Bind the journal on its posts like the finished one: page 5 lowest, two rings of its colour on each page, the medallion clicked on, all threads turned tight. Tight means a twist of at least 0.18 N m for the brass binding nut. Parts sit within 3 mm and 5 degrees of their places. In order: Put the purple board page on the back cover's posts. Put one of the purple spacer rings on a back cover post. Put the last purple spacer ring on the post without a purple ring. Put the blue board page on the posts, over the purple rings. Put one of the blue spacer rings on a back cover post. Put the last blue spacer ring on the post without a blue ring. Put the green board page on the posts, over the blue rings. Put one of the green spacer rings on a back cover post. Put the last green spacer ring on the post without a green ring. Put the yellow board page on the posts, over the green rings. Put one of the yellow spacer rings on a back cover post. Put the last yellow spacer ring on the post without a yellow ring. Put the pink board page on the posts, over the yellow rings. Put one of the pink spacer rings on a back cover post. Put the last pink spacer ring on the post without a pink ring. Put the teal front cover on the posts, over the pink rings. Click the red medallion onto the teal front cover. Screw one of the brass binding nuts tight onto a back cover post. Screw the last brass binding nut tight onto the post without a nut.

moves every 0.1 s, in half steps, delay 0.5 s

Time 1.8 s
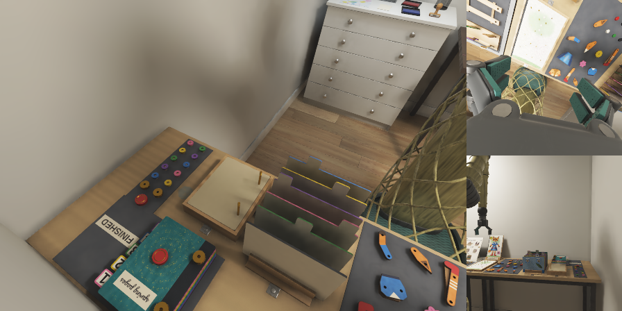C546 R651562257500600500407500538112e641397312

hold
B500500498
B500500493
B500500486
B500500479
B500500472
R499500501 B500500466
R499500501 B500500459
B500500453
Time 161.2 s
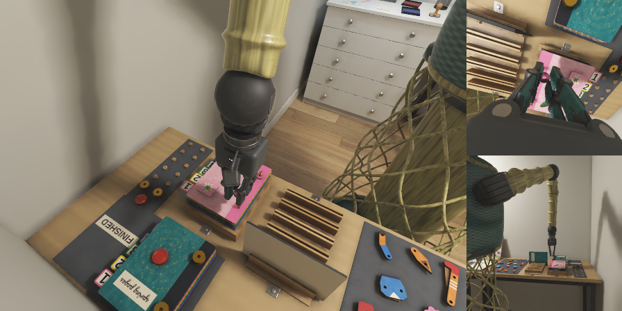C546 R502611328500600500414500551015e521443369

R500504500
hold
hold
hold
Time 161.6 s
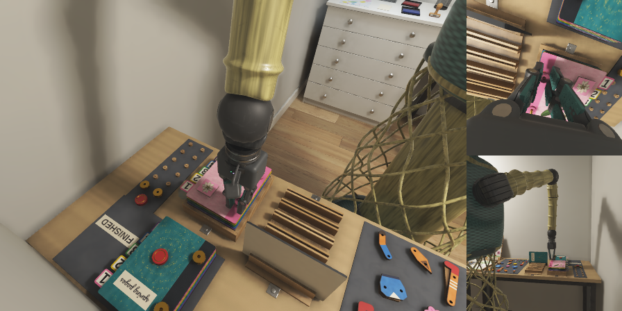C546 R502618328500600500414500551015e520448366

hold
R501512499
R501520499
R500516500
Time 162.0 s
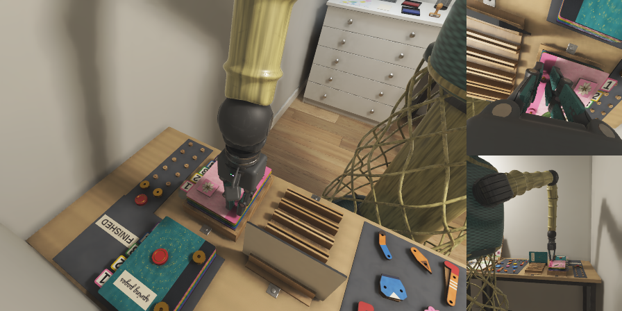C546 R502619328500600500414500551015e520448366

R500504500500500500510
hold
R500498500
hold
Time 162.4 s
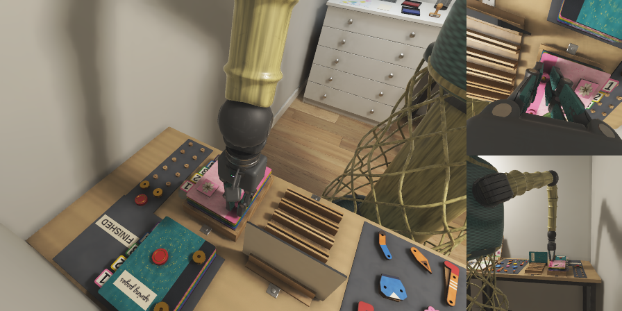C546 R502621328500600500414500551015e520450365

hold
hold
hold
R501472499
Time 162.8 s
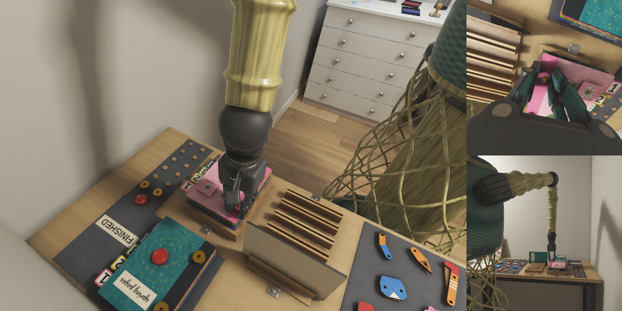C546 R502621328500600500414500551025e520451365

R503446497501496501510
R508434489504484501500
R518440481507472501500
R517448477509466503500
R517454474510464501500
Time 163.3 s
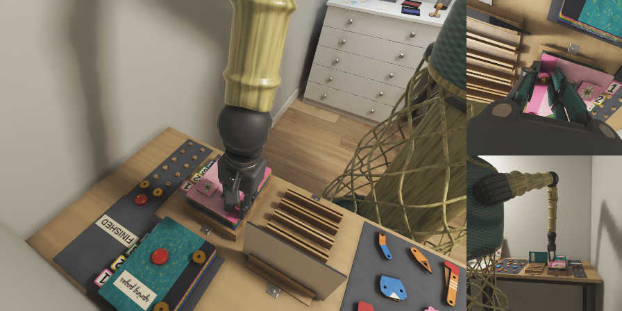C546 R502621328500600500414500551025e520449366

R518456476510464501500e516472501
R518456476508466500500e516472501
R518456476507466501500e520472497
R519458474509464503500
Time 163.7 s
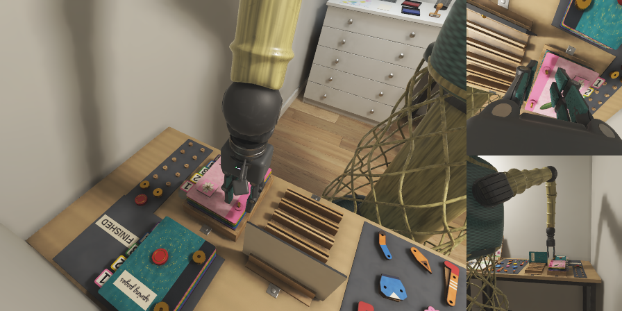C546 R505608325499600503408497539035e526438365

R519464474510464501500
R517470474510466501500
R518478476509466503500
R518484476509464503500
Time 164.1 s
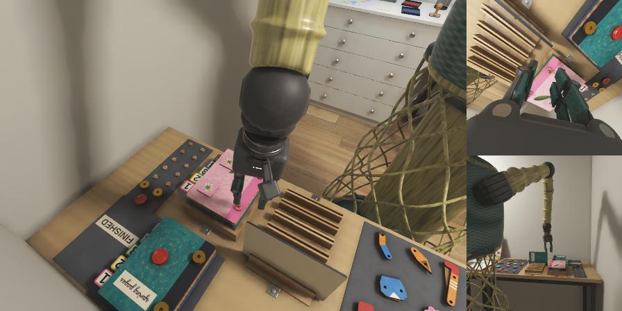C546 R508598320496599509401495513035e530432365

R519484474507464501500
R518484476507466501500
R517484477509464503500
R518486476510464501500e514498486
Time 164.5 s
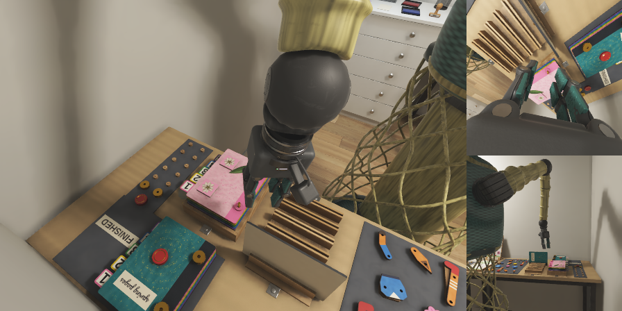C546 R512591315491599514401493486035e535428362

R518484473510466501500e511498489
R517484474509466503500e514496489
R518486476509464503500e504500496
R520486477507464501500e492506506
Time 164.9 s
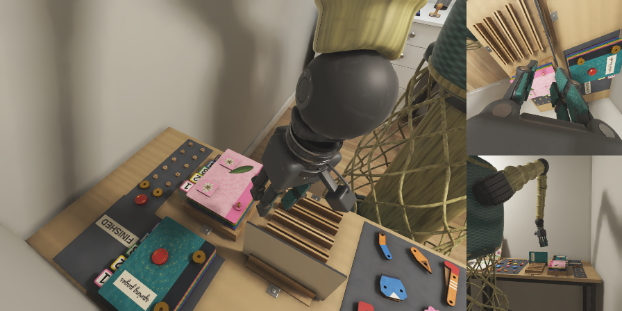C546 R516587310485597517409493460035e539427358

R518484476507466501500e497502503
R515484476509466503500e507498493
R515488479507470501500e513496490
R514490483506478500500e511496491
